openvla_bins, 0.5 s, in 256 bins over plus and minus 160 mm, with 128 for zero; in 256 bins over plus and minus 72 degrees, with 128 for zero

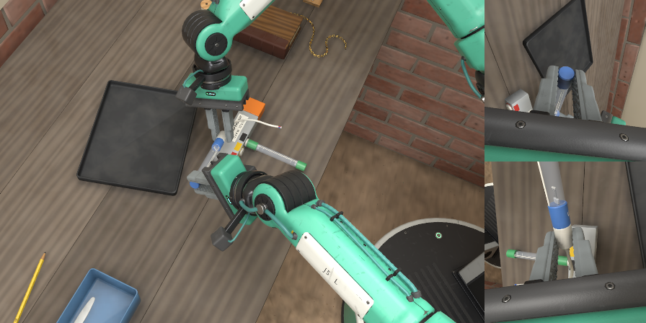R -38 -53 1095, 11 78 62, -95 -11 29, 17. L -75 37 982, -66 -8 75, -42 -78 -46, 17. Camera 1072, 5 -47 -88

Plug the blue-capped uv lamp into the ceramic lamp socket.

128 128 128 128 128 128 0 126 131 124 128 128 128 0
